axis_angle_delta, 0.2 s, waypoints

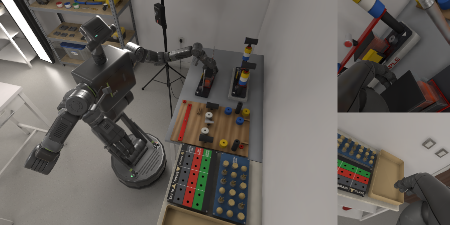R 381 -306 450, 0 0 -100, 100 0 0, 96, tips 15 -12 123, 21 106 124, 4 106 125, -13 107 122, -28 104 102. L 371 591 115, -4 16 -99, -98 -21 0, 51, tips 15 -11 125, 24 -77 125, 6 -78 125, -10 -42 56, -22 -42 51. Base. Camera 770 -511 1126, -36 50 -79, 84 54 -5

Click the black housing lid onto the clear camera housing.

left position: 0.1 0.0 0.0; rotation: 0.76 -0.42 0.50 0.5; gripper: 3.7; thumb: 0.6 -5.2 -1.9; index: -0.3 2.9 -0.8; middle: -0.1 2.7 -1.0; ring: 0.0 0.1 0.1; little: 0.0 0.0 0.0
base: 0.0 0.0 0.0
